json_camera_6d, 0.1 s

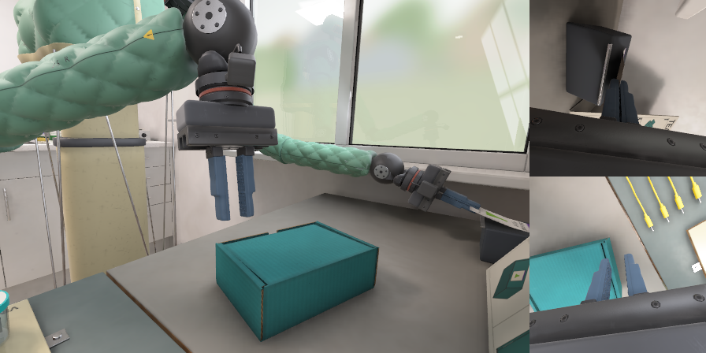R -36 38 308, 8 100 -1, -85 6 -52, 20. L 487 71 602, 72 45 -53, 28 -89 -37, 0. Base. Camera 1004, 2 -99 -17
{"right": {"position": [-0.036, 0.038, 0.308], "rotation": [0.519, -0.051, -0.853, -0.851, 0.064, -0.522], "gripper": 0.020}, "left": {"position": [0.487, 0.071, 0.602], "rotation": [0.633, -0.115, 0.766, 0.282, -0.887, -0.366], "gripper": 0.000}, "base": [0.000, 0.000, 0.000]}

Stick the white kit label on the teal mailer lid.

{"right": {"position": [-0.038, 0.037, 0.309], "rotation": [0.519, -0.053, -0.853, -0.851, 0.065, -0.521], "gripper": 0.020}, "left": {"position": [0.470, 0.032, 0.597], "rotation": [0.633, -0.115, 0.766, 0.286, -0.884, -0.369], "gripper": 0.000}, "base": [0.000, 0.000, 0.000]}
